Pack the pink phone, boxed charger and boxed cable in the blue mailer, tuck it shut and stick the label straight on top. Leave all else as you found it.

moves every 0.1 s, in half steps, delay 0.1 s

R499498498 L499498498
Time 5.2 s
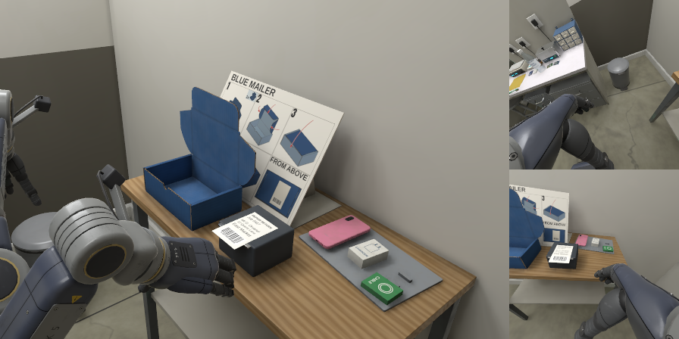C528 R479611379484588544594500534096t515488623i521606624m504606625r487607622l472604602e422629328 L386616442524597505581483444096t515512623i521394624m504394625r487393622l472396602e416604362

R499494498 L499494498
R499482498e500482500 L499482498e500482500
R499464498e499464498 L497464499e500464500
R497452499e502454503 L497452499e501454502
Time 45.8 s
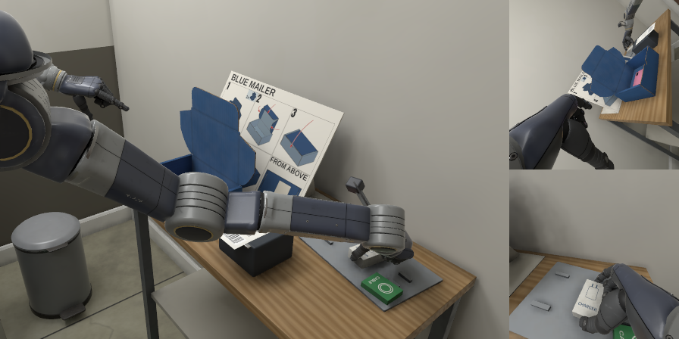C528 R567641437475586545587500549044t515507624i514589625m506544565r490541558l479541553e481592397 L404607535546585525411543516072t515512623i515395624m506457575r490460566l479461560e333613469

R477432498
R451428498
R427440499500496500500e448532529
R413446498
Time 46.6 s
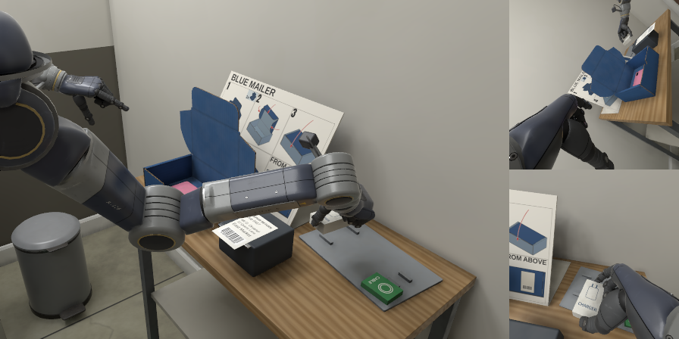C528 R542618436475587544586499551044t515507624i514588625m506545563r490542556l478541551e463603404 L404607535546585525411543516072t515512623i515395624m506457575r490460566l479461560e333613469

R405448497
R407452502499496502500
R408456509499494502500
R414464522501494503500
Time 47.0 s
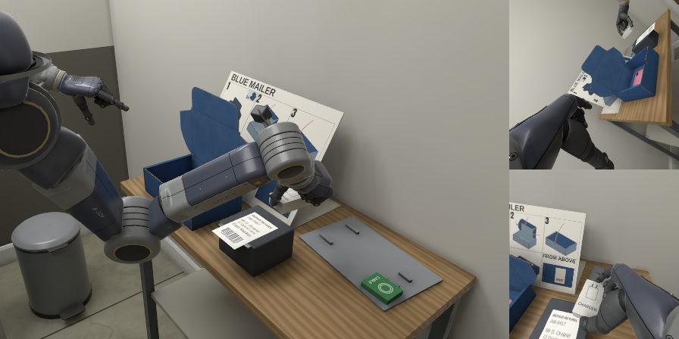C528 R518605436474587543585499553044t515507624i514588625m506545563r490542556l478541551e450610403 L404607535546585525411543516072t515512623i515395624m506457575r490460566l479461560e333613469

R418472534501494503500e459508505
R422480551
R426488563499496502500
R428494573499494502500
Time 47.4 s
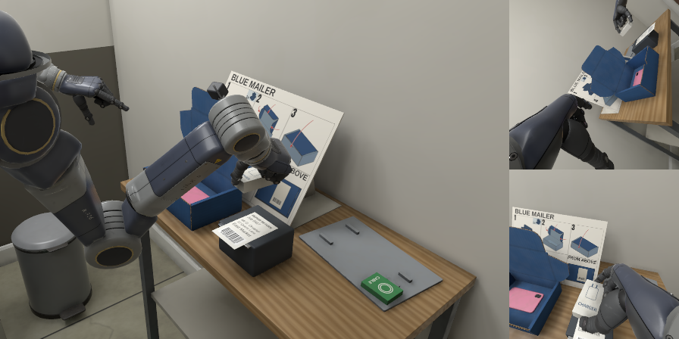C528 R502600444472586542583499556044t515507624i514588625m506545563r490542556l478541551e442611404 L404607535546585525411543516072t515512623i515395624m506457575r490460566l479461560e333613469

R431498578
R434502580502496501500
R434506580502496501500
R437516578500496500500
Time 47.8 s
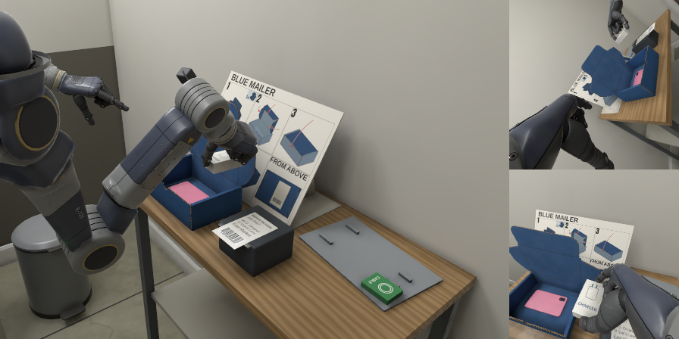C528 R485600463470586541581500559044t515507624i514588625m506545563r490542556l478541551e433613402 L404607535546585525411543516072t515512623i515395624m506457575r490460566l479461560e333613469

R440524577500496500500
R442532576500496500500
R447540576e474502494
R449548575503496499500e476502495
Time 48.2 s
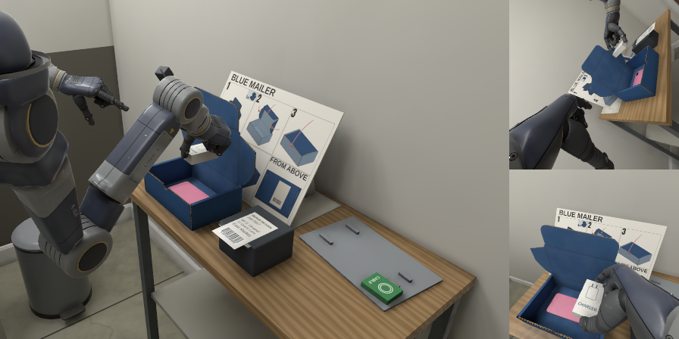C528 R473605479469586539579501561044t515507624i514588625m506545563r490542556l478541551e429614401 L404607535546585525411543516072t515512623i515395624m506457575r490460566l479461560e333613469

R450552573
R450552573500498500500
R451550569500496500500
R470532544
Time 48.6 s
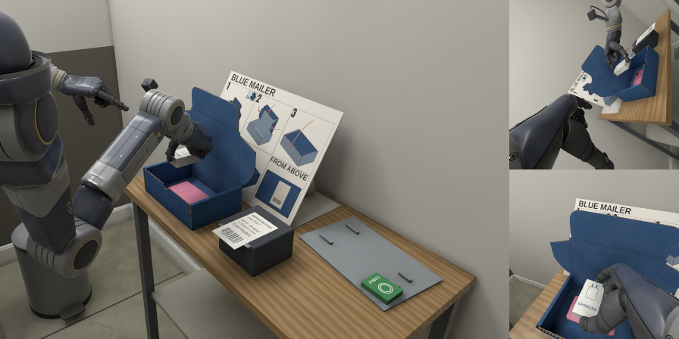C528 R461616497468587539577500563044t515507624i514588625m506545563r490542556l478541551e424614401 L404607535546585525411543516072t515512623i515395624m506457575r490460566l479461560e333613469

hold
R501498496
hold
hold
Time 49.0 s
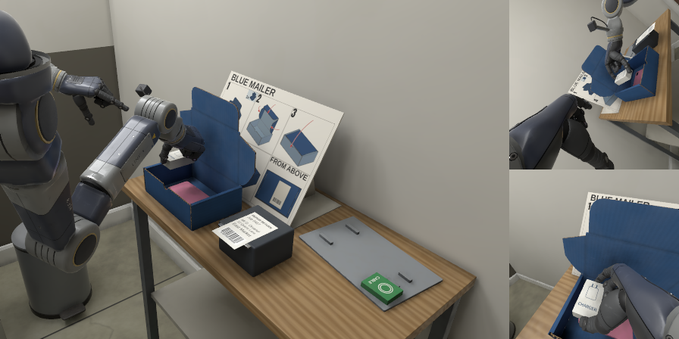C528 R457621502468586538577500564044t515507624i514588625m506545563r490542556l478541551e424613402 L404607535546585525411543516072t515512623i515395624m506457575r490460566l479461560e333613469

hold
hold
R503498497
hold
hold
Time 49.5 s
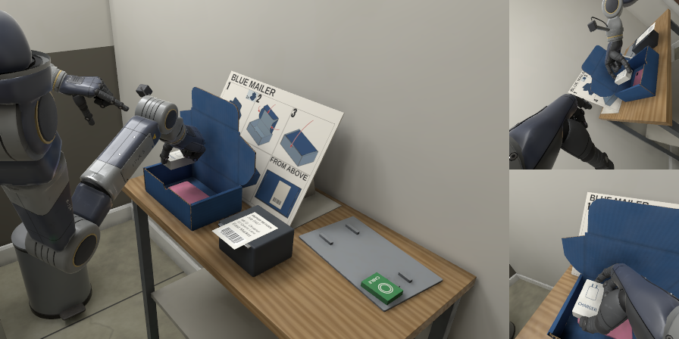C528 R457621502468586539577500564044t515507624i514588625m506545563r490542556l478541551e424613402 L404607535546585525411543516072t515512623i515395624m506457575r490460566l479461560e333613469

hold
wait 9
R503532499
R506564502
R504570500
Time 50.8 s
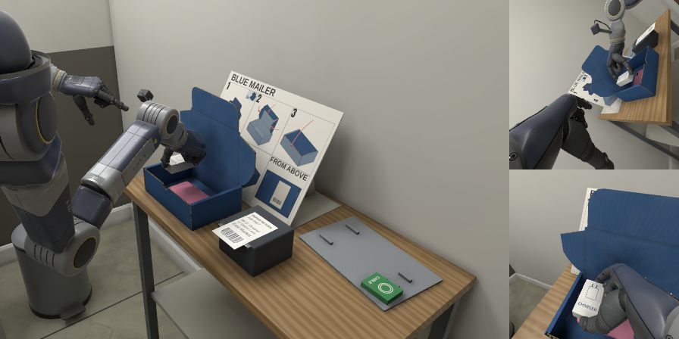C528 R458626503468587538577500564044t515507624i514588625m506545563r490542556l478541551e424614401 L404607535546585525411543516072t515512623i515395624m506457575r490460566l479461560e333613469

R501562498
R501544498t500519498i502482499m500500499r500501499
R499526497
R499512497
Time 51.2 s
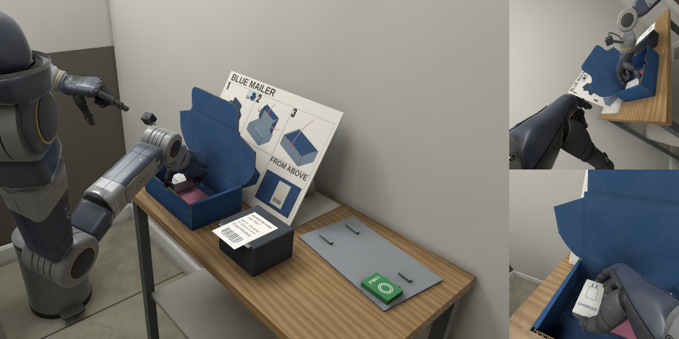C528 R458638503468586538577500564044t514507624i515589625m506545563r490542556l478541551e425616396 L404607535546585525411543516072t515512623i515395624m506457575r490460566l479461560e333613469

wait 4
Rt502514499i501486500
Rt500505500i500495500
Rt500499500i500501500
Rt500498500i500502500
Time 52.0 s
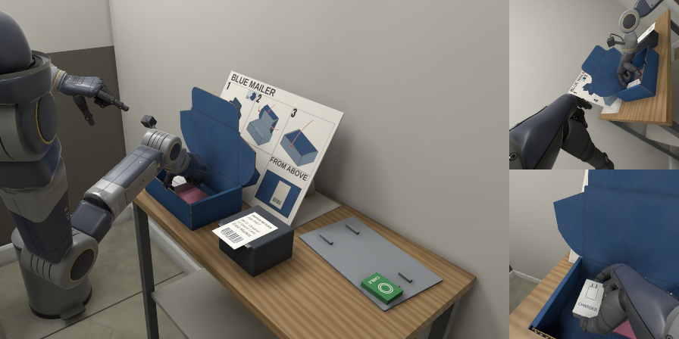C528 R458639503468586539577500564045t514507624i516589625m506545563r490542556l478541551e425616396 L404607535546585525411543516072t515512623i515395624m506457575r490460566l479461560e333613469

Rt500497500i500503500
Rt500496500i500504500
Rt501492500i500507500m500499505r500500503l500499502
Ri500504500m500498507r500499503l500498505
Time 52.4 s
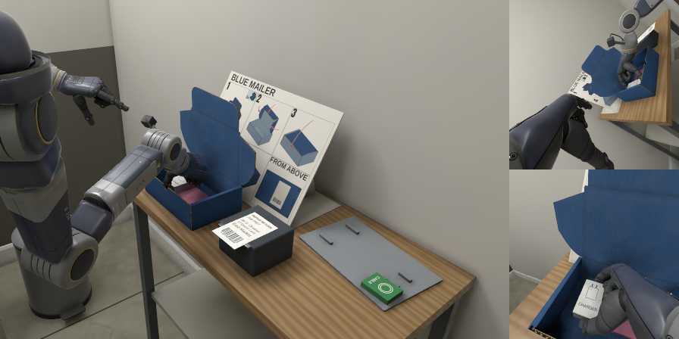C528 R458639503468586539577500564050t514504624i515593625m506545563r490542556l478541551e425616396 L404607535546585525411543516072t515512623i515395624m506457575r490460566l479461560e333613469

Rt501496500i500501500m500499509r500498507l500499504
Rm500500506r500500504
R499494497m500501504r500499503l501500502
R500462496r500500502
